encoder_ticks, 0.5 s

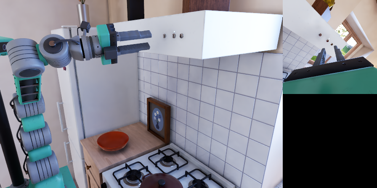R joints 86 0 -2 59 -71 7 156, 404 -341 1703, 96 -27 8, -22 -54 81, 34. Torso joints 575. Camera 67 -841 1724, 51 81 -31, 84 -54 -3
3023,2046,2029,2715,1242,2124,3827,34,575

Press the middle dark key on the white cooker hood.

3131,2003,2038,2761,1151,2071,3835,101,575
